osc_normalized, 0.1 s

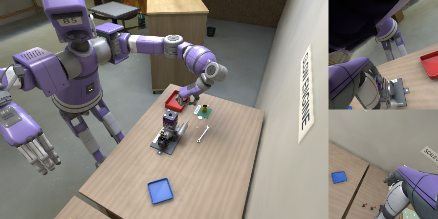R 447 -381 385, 0 0 -100, 100 0 0, 96, tips 15 -12 123, 21 106 124, 4 106 125, -13 107 122. L 525 188 179, 1 -2 -100, 85 52 0, 8, tips 18 -31 106, 18 -63 108, 6 -43 74, -10 -40 66. Base. Camera 876 -425 796, -46 58 -68, 79 61 -1

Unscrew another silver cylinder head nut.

[0.000, 0.000, 0.000, 0.000, 0.000, 0.000, -1.00, 0.000, 0.000, 0.000, 0.000, 0.000, 0.000, 0.000, 0.000, 0.000, 0.000, 0.000, 0.000, -0.064, -0.081, 0.000, 0.011, 0.002, -0.294, 0.83, 0.000, 0.000, 0.000, 0.000, 0.000, 0.000, 0.000, 0.000, 0.000, 0.000, 0.000, 0.000, 0.000, 0.000, 0.000]
